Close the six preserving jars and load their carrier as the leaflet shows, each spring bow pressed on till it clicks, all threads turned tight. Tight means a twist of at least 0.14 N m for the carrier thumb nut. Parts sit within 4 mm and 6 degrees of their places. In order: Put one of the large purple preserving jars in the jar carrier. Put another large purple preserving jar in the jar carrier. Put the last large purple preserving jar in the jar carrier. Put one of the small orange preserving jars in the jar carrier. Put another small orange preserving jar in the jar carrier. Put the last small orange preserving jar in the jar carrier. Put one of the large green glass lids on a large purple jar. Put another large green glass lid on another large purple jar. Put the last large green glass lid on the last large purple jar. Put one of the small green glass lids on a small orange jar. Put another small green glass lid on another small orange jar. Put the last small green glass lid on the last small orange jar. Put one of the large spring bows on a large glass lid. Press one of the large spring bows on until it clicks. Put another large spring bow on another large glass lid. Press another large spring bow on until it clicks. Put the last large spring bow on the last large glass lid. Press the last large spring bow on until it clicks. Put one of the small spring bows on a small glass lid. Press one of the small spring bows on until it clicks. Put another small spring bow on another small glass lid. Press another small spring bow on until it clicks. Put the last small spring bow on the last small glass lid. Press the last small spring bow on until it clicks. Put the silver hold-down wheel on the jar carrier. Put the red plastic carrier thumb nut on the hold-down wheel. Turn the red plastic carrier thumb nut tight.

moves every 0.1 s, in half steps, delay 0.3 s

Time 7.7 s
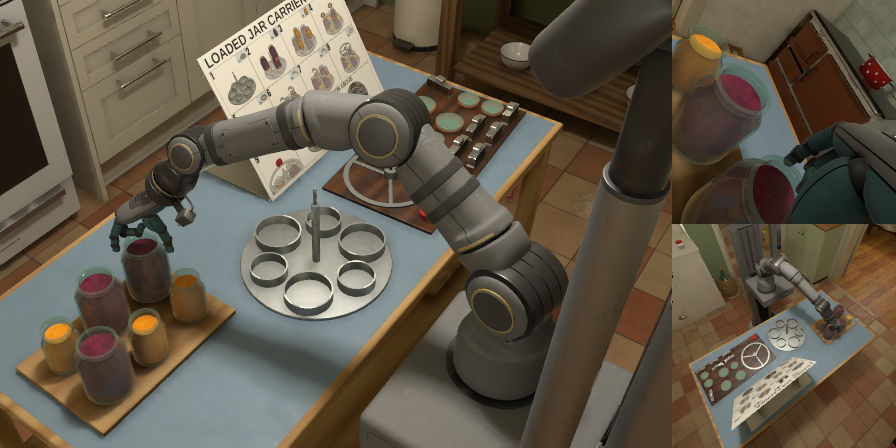C543 R426727478500600500400500502050t513496604i513582605m505537562e522651457

Ri500494500
Rt500505500i500494500
Rt500505500i500494500
Rt500505500i500498500
Rt500501500
Rt500507500i500490500m500500499
Rt501515499i501481499m500500497
Rt501522498i502475497
R502490502m500500497
R502474502t500523497i501476496m500500497
R506446501500502500500
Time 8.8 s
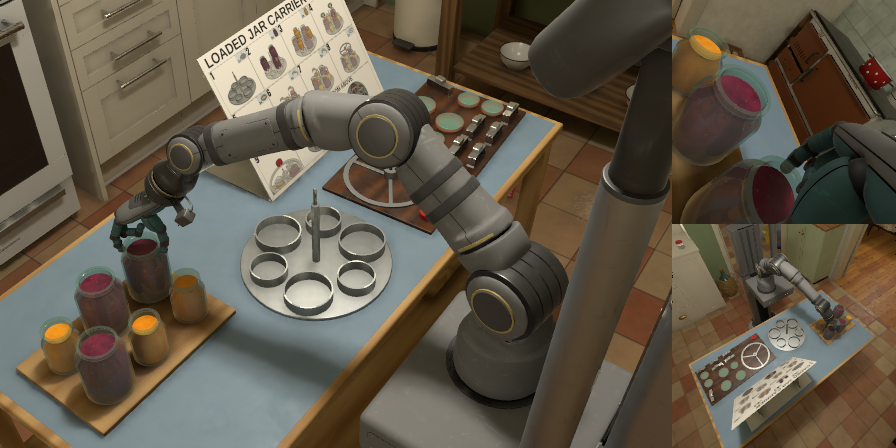C543 R426727477500600500400500502036t513506604i513572605m505537561e522651457

R514410500500504502500t501524497m500500497
R529382498500508502500
R545362496500516500500
R567368496500522500500m500500498
R596388494500528500500
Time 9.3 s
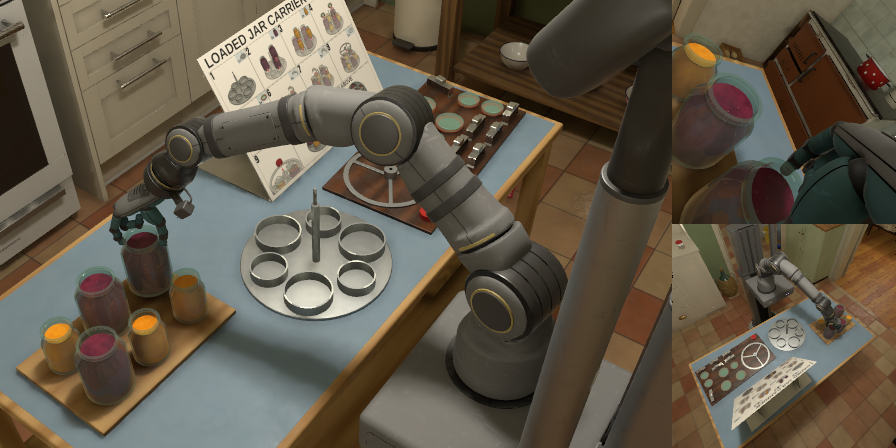C543 R427721478500600500400500502035t513506605i512571605m505537557e523649455

R622420494500528500500
R643452491500524500500m500501499
R651476490
R655492490
R657500491500496498500
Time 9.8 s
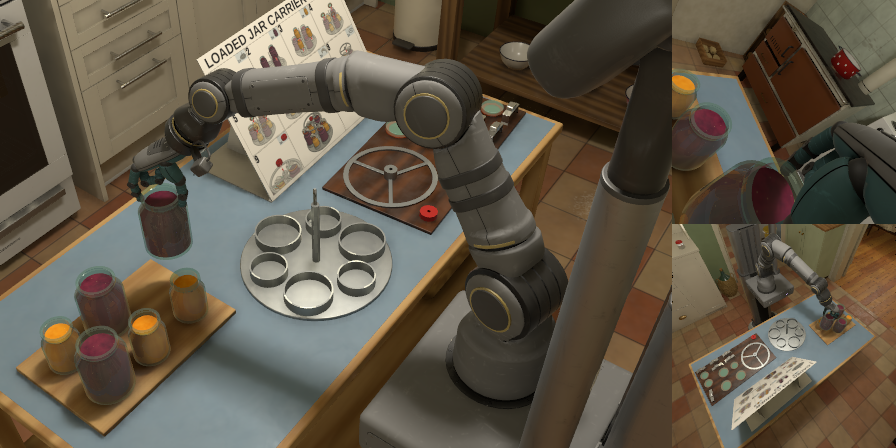C543 R440698477499600500401499516035t513506605i512571605m505537554e537634445

R657508491498486498500
R649526491498478498500
R637552492498472498500
R610580494500472500500
R581606496500476500500
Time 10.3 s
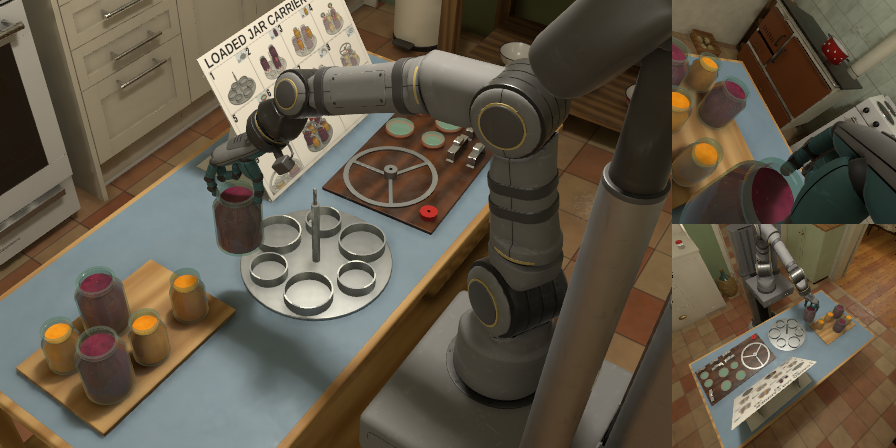C543 R470696475499600500402499521036t513506605i512571605m505538553e555624427

R553610498500484500500
R531600498t500524497i503477497m500500499
R518572501
R508540499500498498500
hold
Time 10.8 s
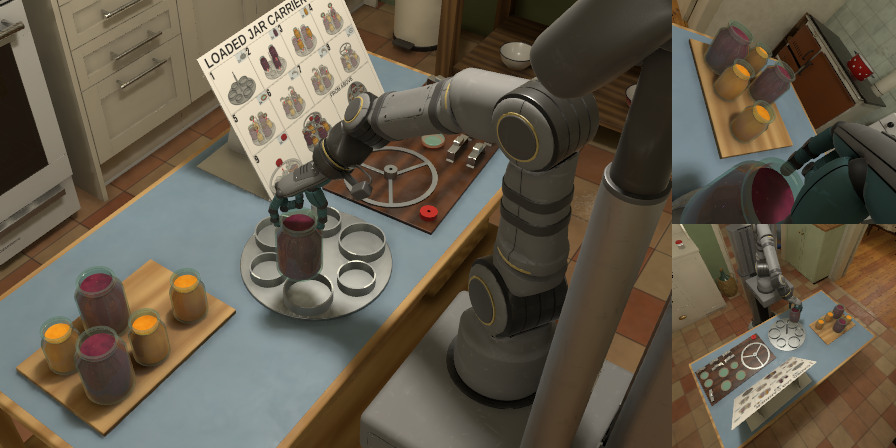C543 R491712474499600500400499504036t513506605i512571605m505538553e559624424

hold
hold
hold
hold
R500500500
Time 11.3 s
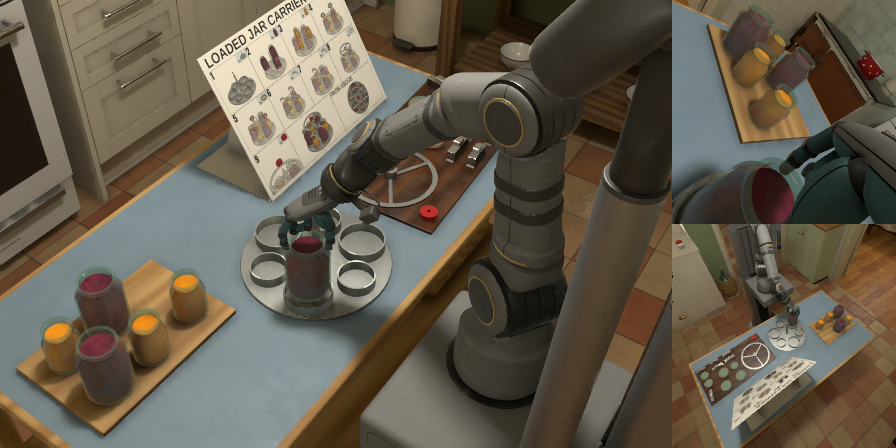C543 R493721473500600500400500502036t512506605i513571605m505538552e557624429

R500504500
R500514500498500502500
R500522500
R500528500
R502528502500500500500
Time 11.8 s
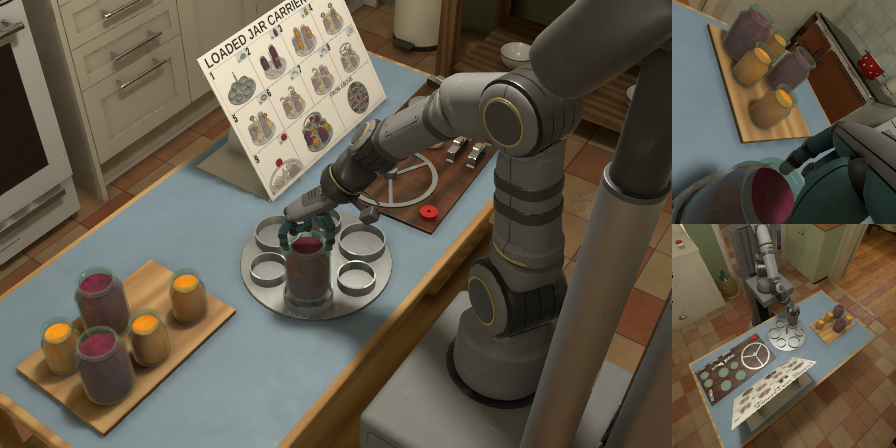C543 R493721473500600500400500503036t512506605i513571605m505538552e557624429

R502520502
Rt503523497
R500502500
hold
hold
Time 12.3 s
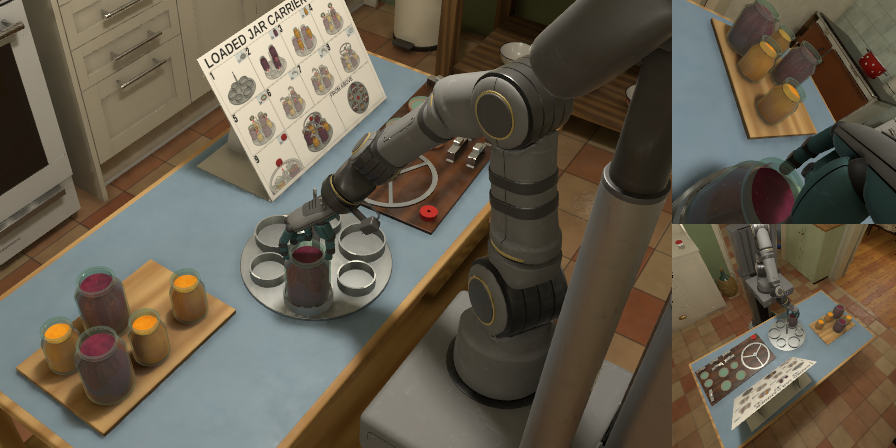C543 R493727473500600499400500502036t512506605i513571605m505538552e555625433

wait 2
Rt501518498i501482498
R500498502500498500500t500506500i500494500
Rt500499500i500501500
R500498502500500500500t500499500i500501500
Rt500499500i500502500
R500494500t500498500i500502500
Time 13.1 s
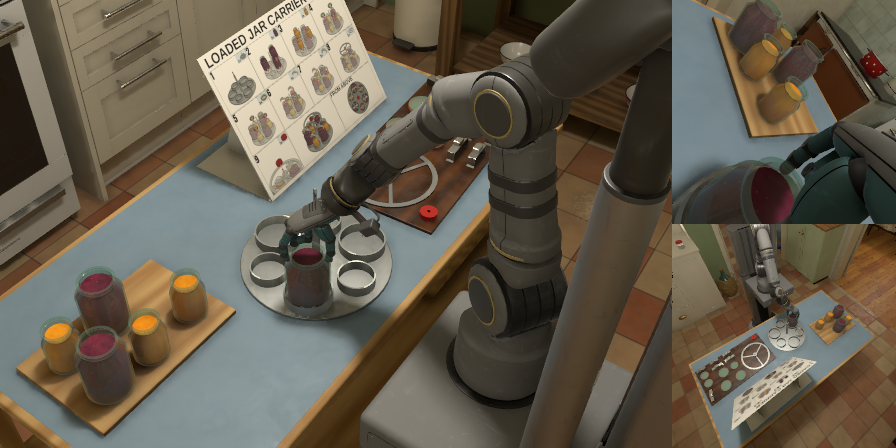C543 R493727473500600499400500502037t513505605i513572606m505538552e555625434

R498474500t500495500i500506500m500500502
R488452498500502500500t500492500i500508500m500499505
R458440494500508500500t500494500
R423440487500514500500t500497500m500500505
R389458482500520500500m500500505
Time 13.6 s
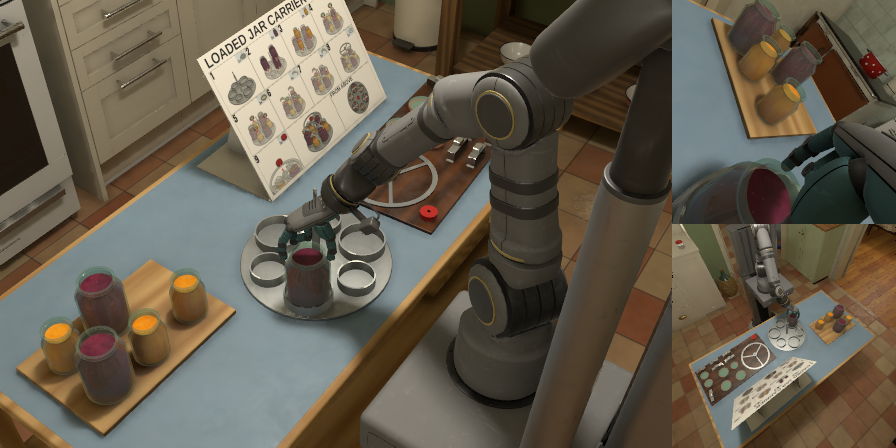C543 R493725473500600499400500502044t513500605i513578606m505538553e555625433

R370474477500522500500t500501500m500500505
R358488475500524500500
R354494473500526502500
R352496472500526502500
R352498472500526502500
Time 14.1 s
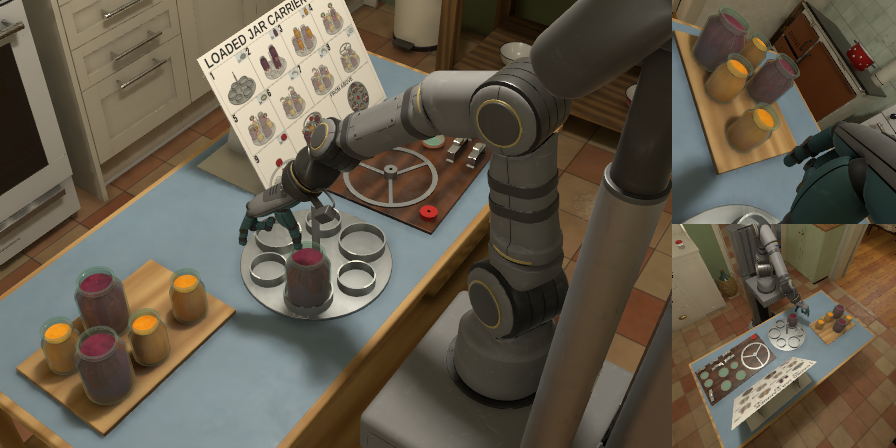C543 R479717471501600500401501511051t513496605i513582605m505537561e554625430

R352498472500526502500
R352500472502528502500
R354500475502528502500
R356502475502528502500
R362504476502526500500
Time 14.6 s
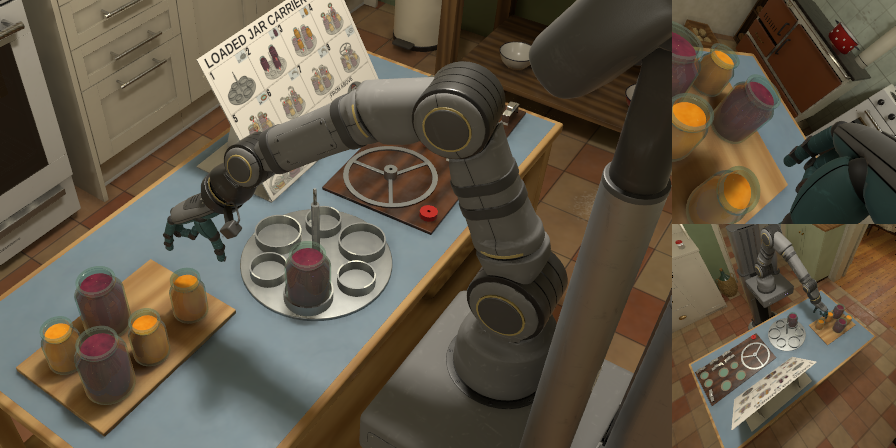C543 R448716465501600499404501529050t513497605i513582605m505537562e539630435

R370510477502524500500
R394518480502518500500
R421524486502514500500
R454520493
R478512497500504502500
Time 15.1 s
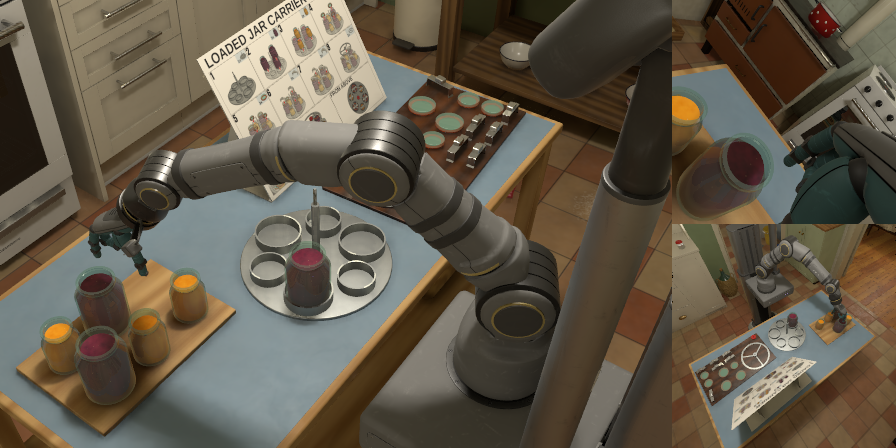C543 R420717460500600499411501545050t513497605i513582605m505537562e517642429

hold
hold
hold
hold
hold
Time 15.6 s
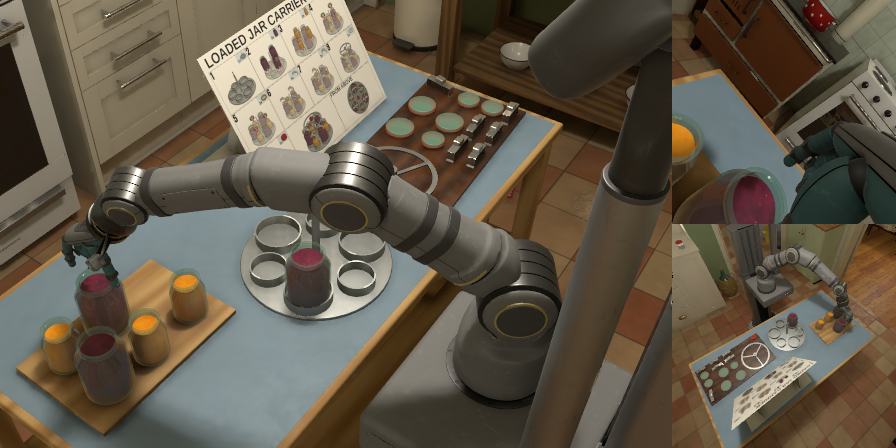C543 R412720458500600500413500549050t513497605i513582605m505537562e509651427

R502514502500502500500
R501528504
R501538504
R500538502
R500526502
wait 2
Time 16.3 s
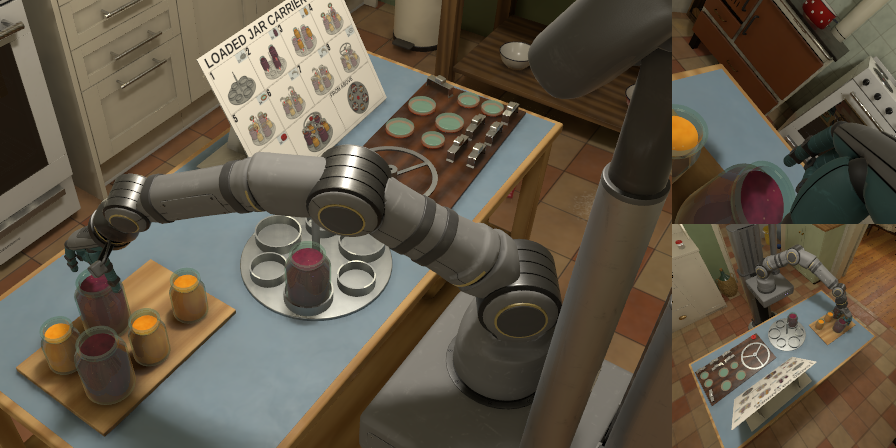C543 R412724458500600500413500550050t513497605i513582605m505537562e508652427

R502500500
hold
hold
Rt500505500i500495500
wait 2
Rt500504500i500496500
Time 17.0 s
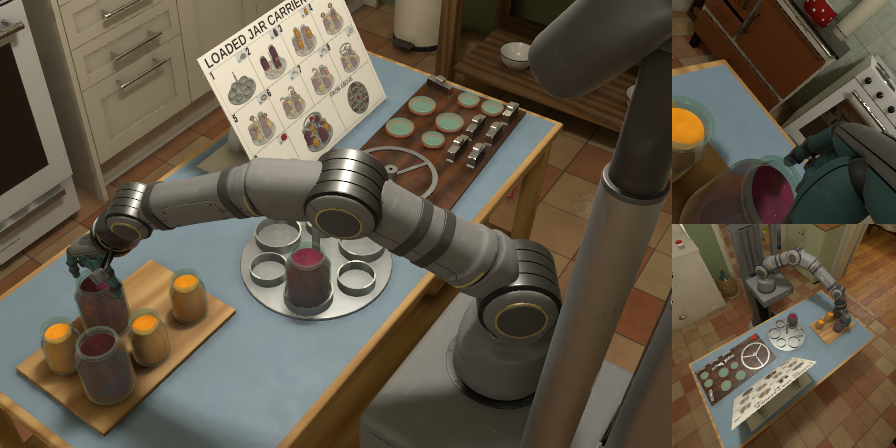C543 R412727458500600500413500550050t513497605i513582605m505537562e508654427

Rt500504500i500496500
Rt500504500i500496500
Rt500503500i500496500
Rt500499500i500499500
Rt500508500i500492500m500500499
Rt501517499i501483499m500500497
Rt501522498i501478498
Rm500500497
R502490502t501523497i502477497m500500497
R502476502
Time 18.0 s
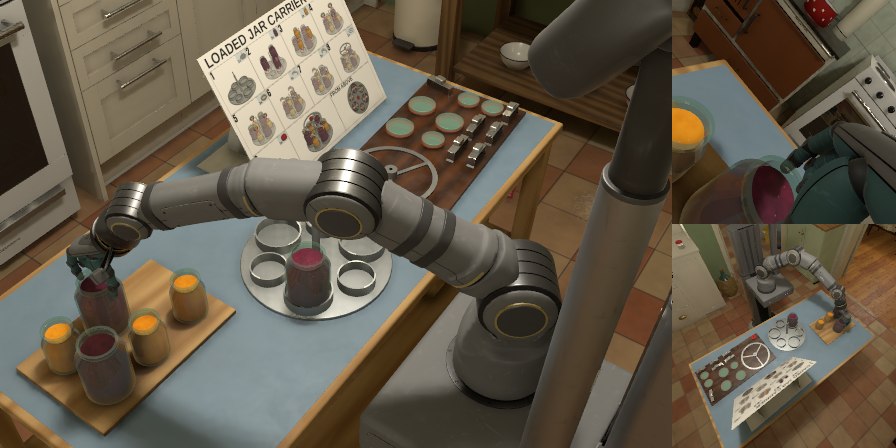C543 R412727458500600500413500550036t513506605i513573605m505537561e508654427

R509454509500502500500m500500497
R523432524500504500500
R546428547500508500500
R568438573500514500500m500500498
R585458593500522500500
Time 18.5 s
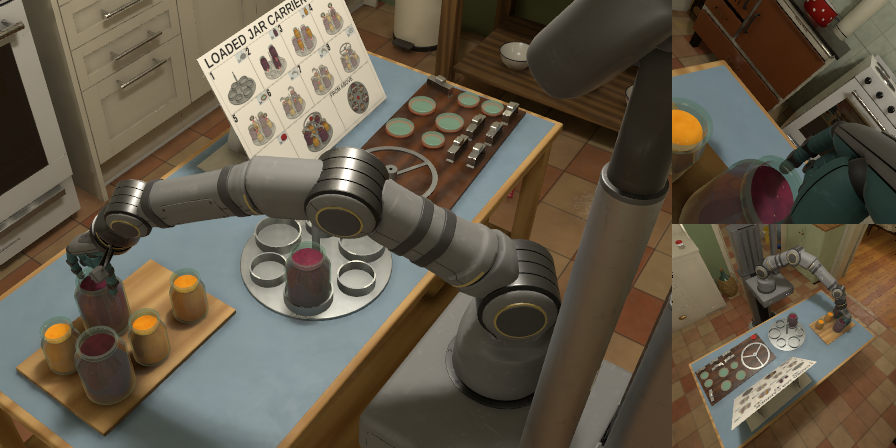C543 R412725458500600500414500550035t513507605i513572606m505537557e508653427

R594476605500526500500
R599488610500528500500m500501498
R601494608500524500500
R606494602
R613494595
